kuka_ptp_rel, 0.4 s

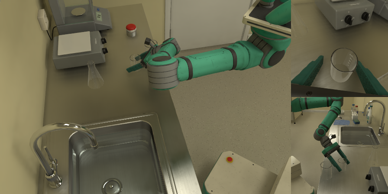R joints -62 98 116 131 -24 -67 -103, 657 91 941, 75 13 -64, 17 -98 0, 88. Camera -90 969 1966, 41 -53 -75, -82 -57 -4

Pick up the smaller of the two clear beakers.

PTP_REL {A1 -0.02, A2 -0.08, A3 0.06, A4 -0.12, A5 0.06, A6 0.10, A7 0.05}
GRIP(48.1)
